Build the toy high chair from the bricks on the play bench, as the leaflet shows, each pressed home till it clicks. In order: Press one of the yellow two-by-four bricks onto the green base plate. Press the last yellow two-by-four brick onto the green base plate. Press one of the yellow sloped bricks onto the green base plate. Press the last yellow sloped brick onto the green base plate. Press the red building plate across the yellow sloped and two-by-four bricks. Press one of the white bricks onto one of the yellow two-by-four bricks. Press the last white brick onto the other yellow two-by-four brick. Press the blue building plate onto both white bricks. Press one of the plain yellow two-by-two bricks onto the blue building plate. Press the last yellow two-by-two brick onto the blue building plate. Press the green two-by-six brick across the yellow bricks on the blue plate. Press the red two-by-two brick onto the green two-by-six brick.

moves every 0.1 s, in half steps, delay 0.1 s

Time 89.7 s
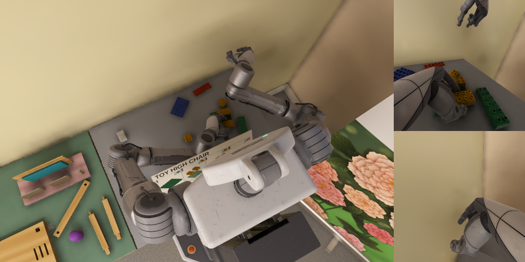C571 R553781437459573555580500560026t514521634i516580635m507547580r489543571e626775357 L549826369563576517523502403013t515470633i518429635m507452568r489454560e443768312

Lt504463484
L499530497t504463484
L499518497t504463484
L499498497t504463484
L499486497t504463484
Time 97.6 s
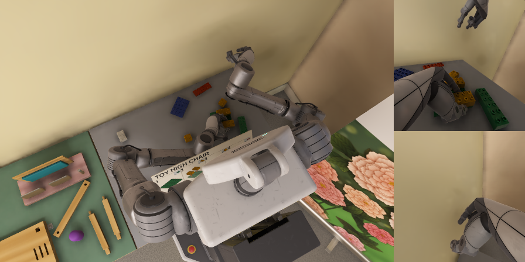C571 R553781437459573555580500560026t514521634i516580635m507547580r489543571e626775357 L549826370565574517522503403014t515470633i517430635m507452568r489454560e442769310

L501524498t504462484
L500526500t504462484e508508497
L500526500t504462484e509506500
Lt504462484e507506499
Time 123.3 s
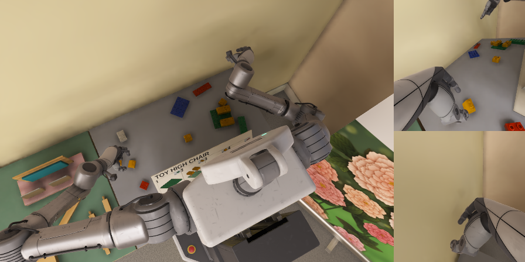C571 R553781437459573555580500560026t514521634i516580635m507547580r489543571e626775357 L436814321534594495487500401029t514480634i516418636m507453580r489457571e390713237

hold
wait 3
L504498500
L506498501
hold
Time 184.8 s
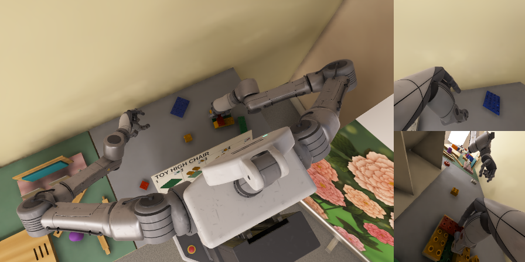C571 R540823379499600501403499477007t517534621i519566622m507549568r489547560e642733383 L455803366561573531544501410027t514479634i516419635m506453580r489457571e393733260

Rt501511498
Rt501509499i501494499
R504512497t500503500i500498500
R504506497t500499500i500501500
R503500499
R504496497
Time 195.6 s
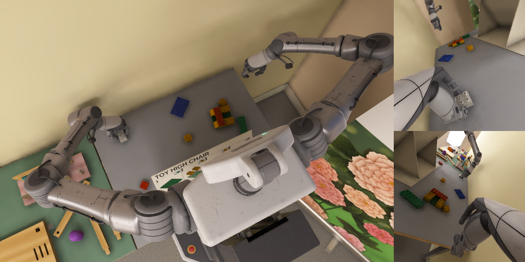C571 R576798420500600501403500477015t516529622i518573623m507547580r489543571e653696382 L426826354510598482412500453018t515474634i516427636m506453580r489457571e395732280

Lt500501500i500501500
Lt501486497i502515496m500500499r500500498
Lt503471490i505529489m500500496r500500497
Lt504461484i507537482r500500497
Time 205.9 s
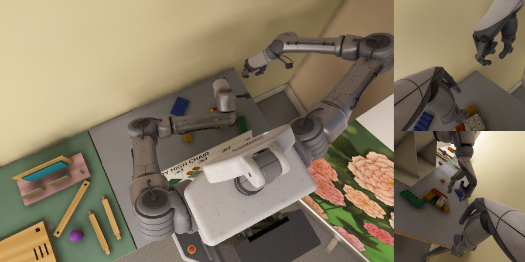C571 R576798420500600501403500477015t516529622i518573623m507547580r489543571e653696382 L545802398519598507528501404027t514479634i516419635m507453580r489456571e462756332

Le487448534
Le486424546
L499498497e491416549
Le498410548
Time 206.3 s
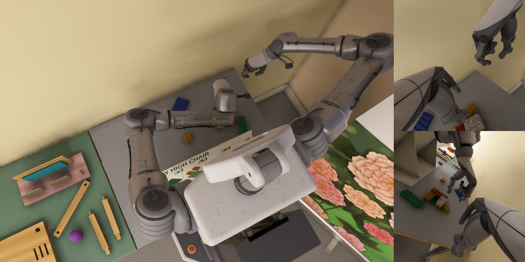C571 R576798420500600501403500477015t516529622i518573623m507547580r489543571e653696382 L545802398519598507529501404027t514479634i516419635m507453580r489456571e459748337

Le503408544
Le512410539
Le513436527
hold
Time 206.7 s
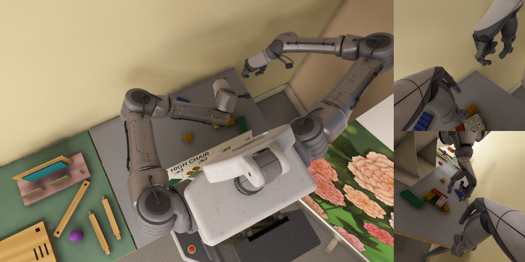C571 R576798420500600501403500477015t516529622i518573623m507547580r489543571e653696382 L545802398519598507529501404027t514479634i516419635m507453580r489456571e460729346

hold
hold
L496474496t500501500i500499500
L492450489e486468506
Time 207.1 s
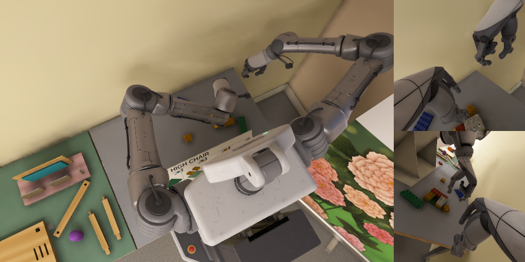C571 R576798420500600501403500477015t516529622i518573623m507547580r489543571e653696382 L545802398519598507529501404027t514479634i516419635m507453580r489456571e460725348

L474440467e463458502
L455444442500502500500e442466491
L440460423500508496500e416478476
L430476416501512489500e400496459
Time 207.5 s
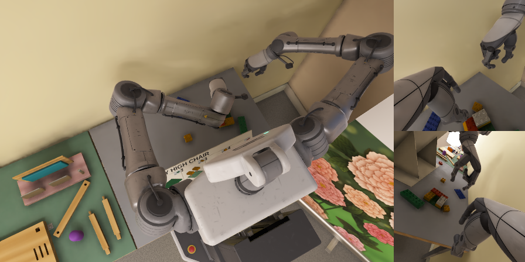C571 R576798420499600501403500477015t516529622i518573623m507547580r489543571e653696382 L539790390520598507528501404028t514480634i516418635m507453580r489456571e453719348

L426490411501518485500e387508441
L428496412503520481500e380510426
L428502412502524479500e379510410
L428504412502524479500e379510394
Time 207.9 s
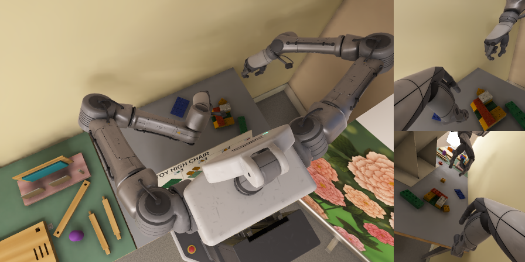C571 R576798420500600501403500477015t516529622i518573623m507547580r489543571e653696382 L524788373532595506515501401029t514480634i516418635m507453580r489456571e430719336

L426504411500526478500e382506378
L426504411498528477500e389500364
L426504411497528474500e401492354
L428504412497526474500e417484353
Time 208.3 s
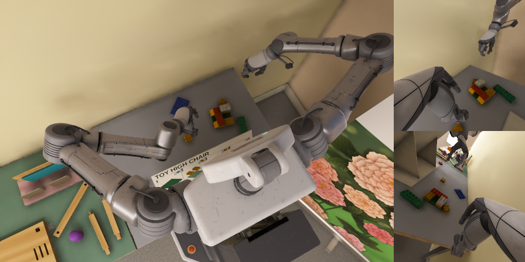C571 R576798420500600501403500477015t516529622i518573623m507547580r489543571e653696382 L510788355547588499497500400029t514480634i516418635m507453580r489456571e406720312

L428506412496526476500
L427506414496526478500
L427506414495524479500
L428506412494520481500
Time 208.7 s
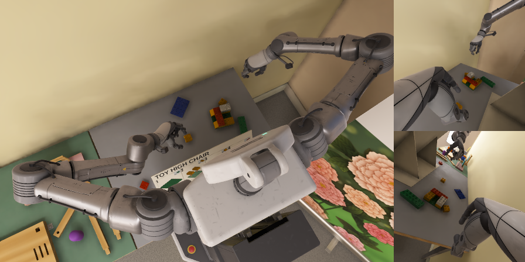C571 R576798420500600501403500477015t516529622i518573623m507547580r489543571e653696382 L495789337559580488479501402029t514480634i516418635m507453580r489456571e391717282

L428506412494516486500
L428504412496512489500
L429504410496508494500
L429504410
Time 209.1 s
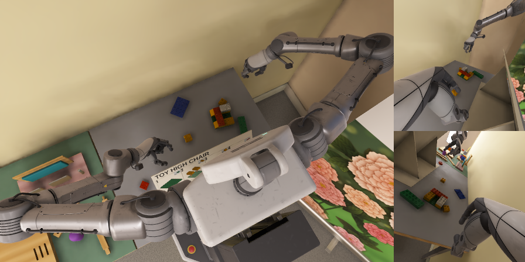C571 R576798420500600501403500477015t516529622i518573623m507547580r489543571e653696382 L481789319564574480470500405029t514480634i516418635m507453580r489456571e387711256

L430504411
L431504410
L433506410
L432510412
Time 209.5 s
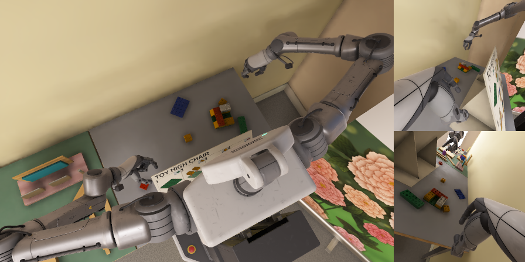C571 R576798420500600501403500477015t516529622i518573623m507547580r489543571e653696382 L466790301565573479469500405029t514480634i516418635m507453580r489456571e389701234

L436520414
L439528416
L445546419
L453562429
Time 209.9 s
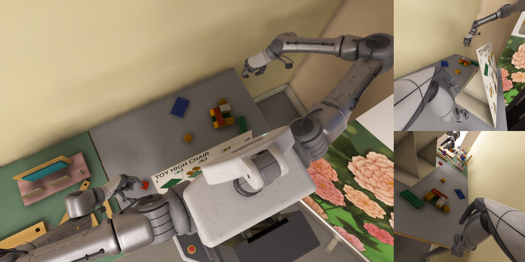C571 R576798420500600501403500477015t516529622i518573623m507547580r489543571e653696382 L453795283565573479469500405029t514480634i516418635m507453580r489456571e394692222

L474578449
L491584469
L501570485
L505546494
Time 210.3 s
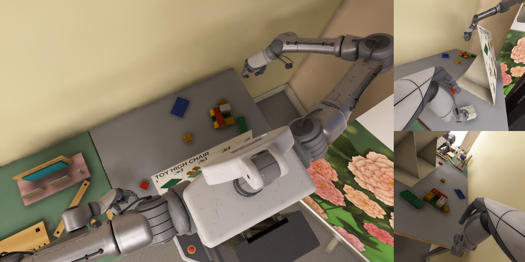C571 R576798420500600501403500477015t516529622i518573623m507547580r489543571e653696382 L448811274565573478469500405029t514480634i516418635m507453580r489456571e394700220

L506526496
L505514498
hold
hold
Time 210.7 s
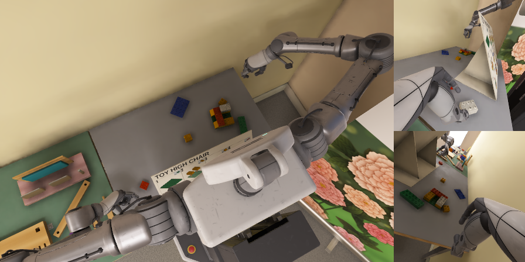C571 R576798420500600501403500477015t516529622i518573623m507547580r489543571e653696382 L449816273565573478469499405029t514480634i516418635m507453580r489456571e394707221

hold
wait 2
L512512495
L521524490502498501500
L528534489
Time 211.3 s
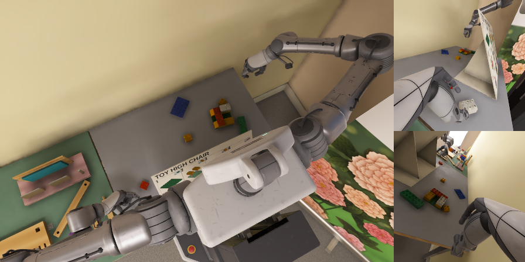C571 R576798420500600501403500477015t516529622i518573623m507547580r489543571e653696382 L450818273565573478469499405029t514480634i516418635m507453580r489456571e394707221

L528536489
L524530492
L517520493500498500500
L512512495
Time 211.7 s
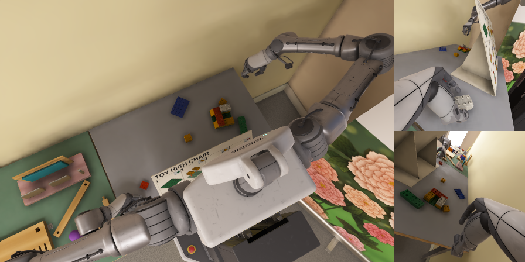C571 R576798419500600501403500477015t516529622i518573623m507547580r489543571e653696382 L455825271565573479469500405029t514480634i516418635m507453580r489456571e395715220

L506506496
L503502499
hold
hold
Lt501498500i500501500
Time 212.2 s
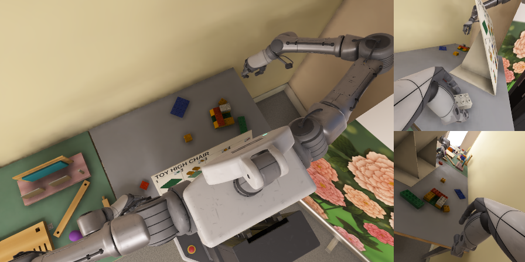C571 R576798420500600501403500477015t516529622i518573623m507547580r489543571e653696382 L456826271565573480470500405028t514480634i516418635m507453580r489456571e395717220

Lt501494500i500504500
hold
Lt501495500i500504500
Lt501496500i500504500
Lt501496500i500504500
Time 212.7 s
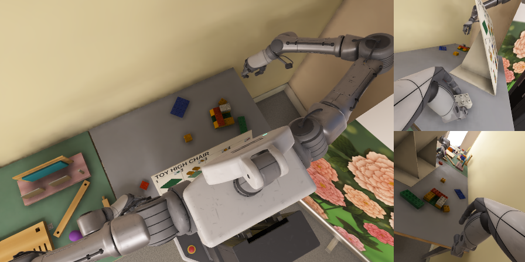C571 R576798420500600501403500477015t516529622i518573623m507547580r489543571e653696382 L456826271565573480470500405020t515474634i517423635m507453580r489456571e395717220

Lt501496500i500504500
Lt501496500i500504500
Lt500494499i500506499
Lt502479494i503521494m500500497r500500498
Lt504466486i505534486r500500497
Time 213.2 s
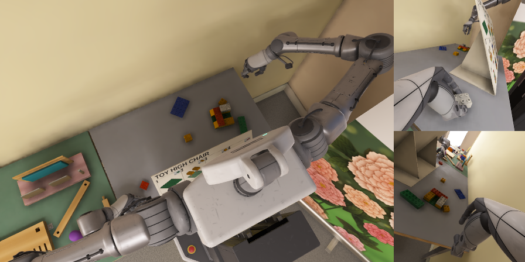C571 R576798420500600501403500477015t516529622i518573623m507547580r489543571e653696382 L456826271565573480470500405014t515470634i516426635m507453580r489456571e395717220

Lt504462483i506537483m500500496r500500497
Lt504462483i504538482m500500497r500500497
Lt504463483m500500497r500500497
Lt504462483m500500497r500500497
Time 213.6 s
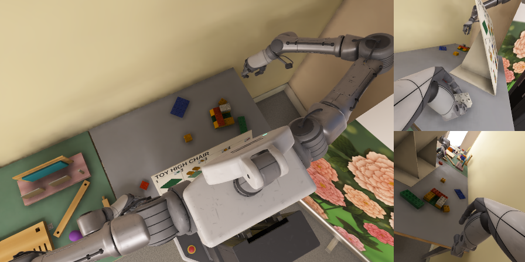C571 R576798420500600501403500477015t516529622i518573623m507547580r489543571e653696382 L456826271565573480470500405012t516468634i518427635m507453575r489456567e395717220

Lt504462483m500500497r500499497
Lt505462483m500500497r500499497
L498494499t505462483m500500497r500499497
L482468504500502500500t505462483m500500497r500499497
